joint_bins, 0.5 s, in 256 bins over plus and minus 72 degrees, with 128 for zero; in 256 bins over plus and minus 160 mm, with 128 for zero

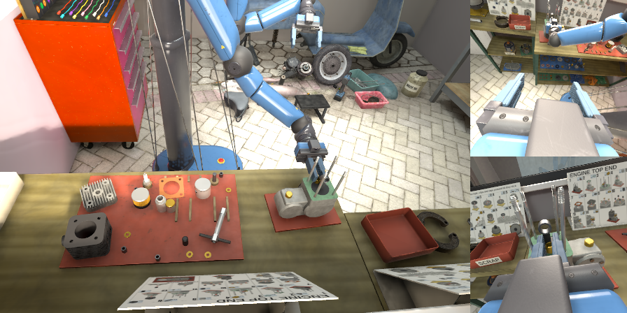R joints -11 26 34 -96 -70 119, 634 -319 143, 52 -85 -10, -85 -52 3, 17. L joints 30 -6 126 63 -111 -68, 408 190 307, 33 -77 -54, -92 -39 0, 94. Torso joints 804. Base. Camera 587 -961 803, -24 65 -72, 90 43 8

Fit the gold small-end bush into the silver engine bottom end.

121 116 154 139 124 105 0 128 128 128 128 128 128 255 128 128 128 128
